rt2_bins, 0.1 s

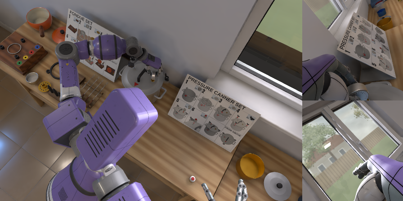R 358 -301 512, 51 86 -7, 84 -47 27, 96, tips 15 -12 123, 21 106 124, 4 106 125, -13 107 122. L 508 315 250, 3 -3 -100, -79 61 -4, 13, tips 16 -34 124, 23 -62 125, 6 -61 125, -10 -43 56. Base. Camera 73 -234 1335, 28 35 -90, 84 -55 5

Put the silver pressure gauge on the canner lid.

0 128 128 128 128 128 128 0 128 128 128 128 128 128 128 128 128 128 128 128 128 128 127 128 128 128 254 128 134 130 128 124 129 128 125 130 128 128 128 128 128 128
